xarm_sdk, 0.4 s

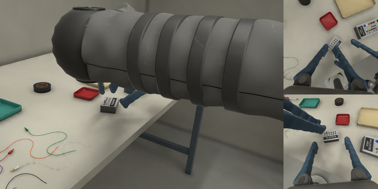R 675 -41 57, 61 47 -64, 61 -79 0, 100. L 705 23 89, 43 -17 -88, -37 -93 0, 20. Camera 100 561 433, 59 -69 -41, -73 -67 8
right.set_servo_cartesian([675.4, -41.0, 57.3, 179.9, -50.0, 37.8])
right.set_gripper_position(684)
left.set_servo_cartesian([704.6, 23.5, 89.2, -179.9, -27.9, -22.1])
left.set_gripper_position(135)

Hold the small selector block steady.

right.set_servo_cartesian([683.2, -35.8, 50.7, 179.8, -50.2, 37.8])
left.set_servo_cartesian([709.3, 20.9, 79.2, -179.9, -28.0, -22.1])
